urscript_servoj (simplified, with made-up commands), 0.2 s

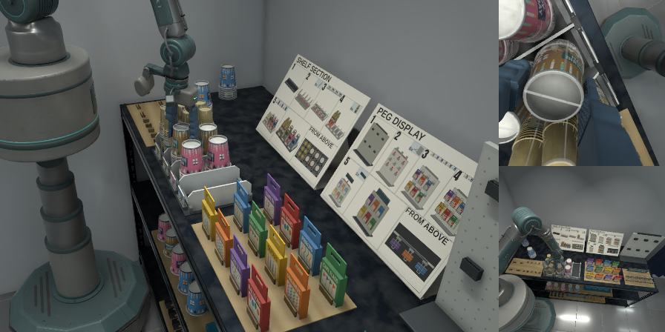R joints 41 46 118 0 22 -86, 361 -281 126, -8 8 -99, -70 70 11, 57. Torso joints 368. Base. Camera 80 -1509 746, 34 79 -51, 92 -38 2
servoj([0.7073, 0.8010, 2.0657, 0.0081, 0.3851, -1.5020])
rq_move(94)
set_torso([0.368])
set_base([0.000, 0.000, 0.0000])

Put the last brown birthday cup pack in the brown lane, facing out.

servoj([0.7066, 0.8264, 2.0600, 0.0095, 0.3615, -1.5033])
rq_move(100)
